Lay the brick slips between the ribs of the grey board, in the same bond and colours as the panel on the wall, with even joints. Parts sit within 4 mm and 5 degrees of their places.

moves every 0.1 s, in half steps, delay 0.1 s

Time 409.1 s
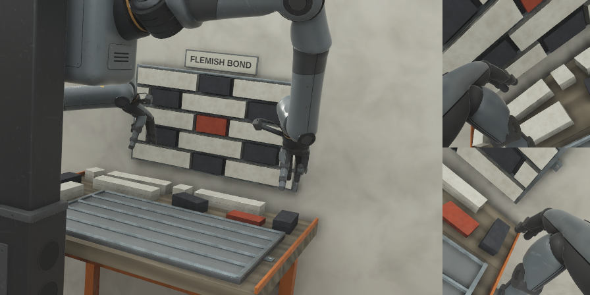C511 R553582578500600500537500593096t517487622i529606623m506607625r487539570e535470495 L444579644500600500464500407096t517513622i529394623m506393625r487460567e349546595

R487506519503500499500i500496501m500495500 L484506515500502500500t500491502i499509501m500509500
R475510540505500498500t500504501m500495500 L468514531t500489501i499511501m500512500
R456522563507502498500t500504501i500495500m500495500 L448524551500506500500t500488501i499512500m500512500
R441530581508502496500t500507502i500497501m500499501 L434532565500508500500t500488500i499511500m500512500
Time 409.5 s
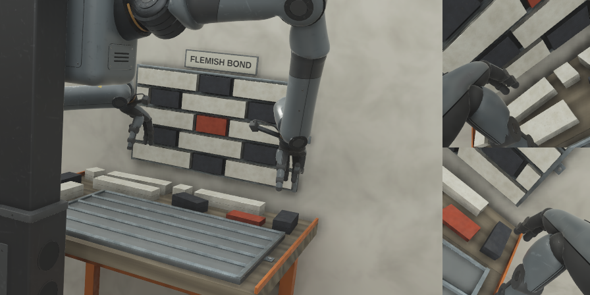C511 R550584582500600502537498593095t517491623i529602625m506603625r487540567e536474496 L440580647500600500463500407087t517505624i528403625m506401625r487460567e346545595

R433536591511500493500t500503500i500499500m500499500 L427538574500510500500t500489500i499511500m500512500
R433538593513500492500t500501500i500499500m500499500 L423542577500512500500t500493500i500503500m500503500e445466512
R435542591515502493500 L422544576500514500500t500499500m500501500
R435542591515502493500 L422546576501514498500t500498500i500501500m500501500
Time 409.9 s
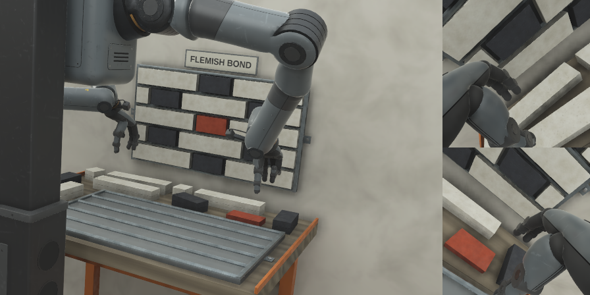C511 R537592601504600509537490592088t517496624i528599625m506600625r487540567e537496500 L425589662500600500456500410061t517492624i527415625m506414625r487460567e335540597

R435546591515502495500 L424548575501512498500t500487499i499508500m500508499r500500498
R438548590515500495500 L427550574500512500500t500498500i500503500m500503500r500501500
R440550583513500494500 L430550570500510500500r500500501
R448548573510502495500 L438546560500508500500i500498500r500500501
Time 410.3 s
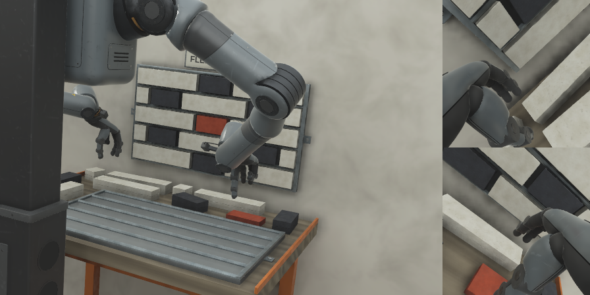C511 R523602621508598519537479590088t517495624i528598625m506600625r487540567e530522511 L408599678500600500447500415050t517485623i527419625m506418624r487460566e328533600

R461538554507502498500 L455536543500506500500
R475526534504500499500 L472524526
R491512514e490510516 L488510510
Re501500504
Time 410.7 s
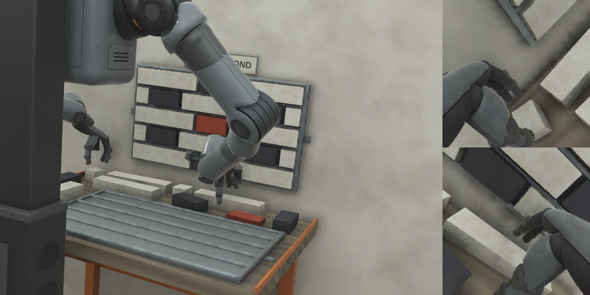C511 R514610634511596524537474589088t517495624i528598625m506600625r487540567e521535520 L398607689500600500443500418057t517490624i527417625m506416625r487460567e329530604

R503498499
hold
R501504503
R502524507
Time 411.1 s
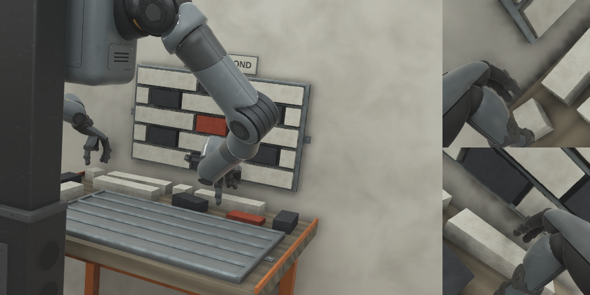C511 R514610634510596525537473589088t517495624i528598625m506600625r487540567e521535521 L397608689500600500443500418057t517490624i527417625m506416625r487460567e329531604

R503534514497500501500
R507524517
R508510518497500501500
R508510513495500502500
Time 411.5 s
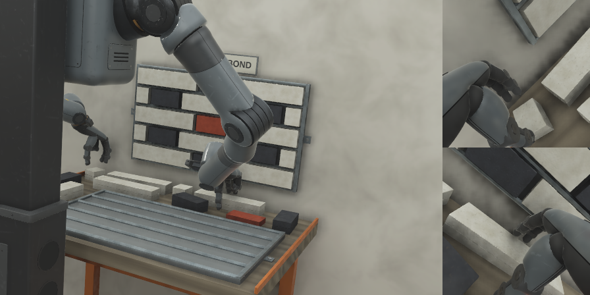C511 R514616637510597524538474589088t517495624i528598625m506599625r487540567e518537524 L397608689500600500443500418057t517490624i527417625m506416625r487460567e329531604

R504508512490500503500 L500500500
R502506507485500505500
R503504503482500508500
R501502503482500508500
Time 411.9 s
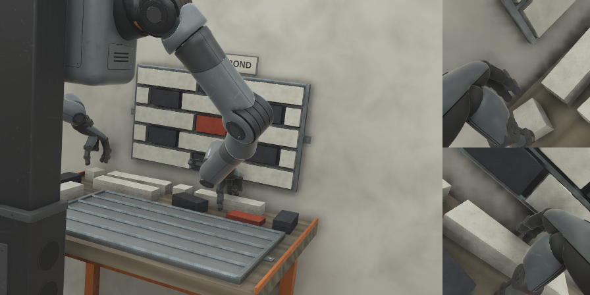C511 R515618639507598517538482591088t517495624i528599625m506599625r487540567e519536530 L397608689500600500443500418057t517490624i527417625m506416625r487460567e329531604

R502504501480500508500e520472533
R499510502483500507500
R502512501485500505500
R498510495
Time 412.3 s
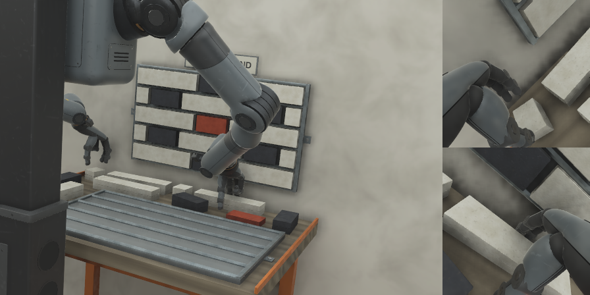C511 R516619639501600503539496592088t517495624i528599625m506599625r487540567e523531536 L397608689500600500443500418057t517490624i527417625m506416625r487460567e329531604

R497504490
R495502485
R493502483m500499500
R492502480
